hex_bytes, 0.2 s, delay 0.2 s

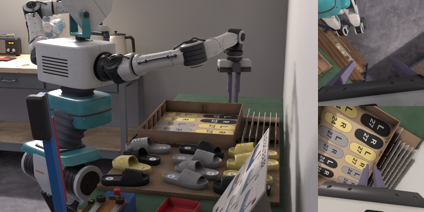R 299 479 1907, -1 100 0, 100 1 9, 15. L -314 376 2386, 0 100 0, -75 0 66, 128. Base. Camera 626, 0 26 97, 100 1 0

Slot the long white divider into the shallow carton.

7B68B28D58037FD912E12800800800800800800000800800800
